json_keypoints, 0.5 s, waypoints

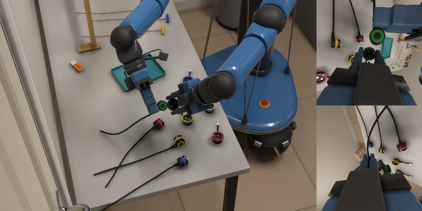R 806 22 146, 34 61 -72, -52 -52 -68, 8. L 735 52 112, -2 -69 -72, -49 -62 61, 37. Camera 1650 583 1311, -56 -36 -75, -50 87 -4
{"right": {"points": [765.1, -50.2, 232.2, 813.3, 29.8, 155.6, 798.5, 15.1, 136.2]}, "left": {"points": [737.3, 135.3, 198.9, 721.2, 34.7, 129.4, 748.9, 70.1, 94.9]}}

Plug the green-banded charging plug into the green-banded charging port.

{"right": {"points": [734.2, -35.1, 213.0, 783.0, 54.1, 148.4, 774.8, 44.9, 132.6]}, "left": {"points": [736.2, 134.3, 199.7, 729.9, 45.9, 118.1, 739.7, 58.6, 106.0]}}
